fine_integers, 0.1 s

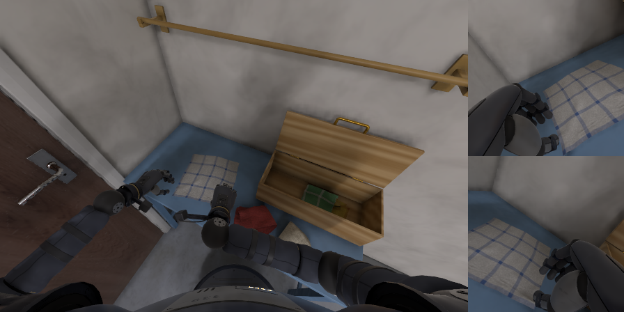R 410 59 92, 32 12 -94, 93 -23 29, 25, tips 15 27 124, 21 67 125, 4 67 125, -12 67 122, -28 69 109. L 461 258 91, 22 -27 -94, -92 26 -29, 24, tips 15 -27 125, 21 -66 125, 4 -67 125, -13 -67 122, -28 -69 109. Base. Head 0 52. Camera 125 0 716, 61 0 -79, 0 -100 0
41007,5891,9207,23288,18698,5016,2501,1459,2680,12390,2115,6681,12527,386,6681,12494,-1241,6684,12173,-2750,6860,10901,46099,25785,9121,-18144,24804,-5451,2445,1498,-2713,12454,2083,-6645,12526,384,-6673,12518,-1254,-6680,12170,-2759,-6893,10921,0,0,0,-1,9092

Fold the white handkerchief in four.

41327,5820,9815,23347,18799,4900,2507,1523,2680,12395,2119,6687,12525,422,6730,12508,-1206,6655,12180,-2742,6838,10882,46499,25650,9633,-18174,24902,-5282,2483,1496,-2645,12435,2089,-6680,12553,386,-6679,12515,-1220,-6722,12111,-2752,-6841,10918,-1,1,3,-2,9087
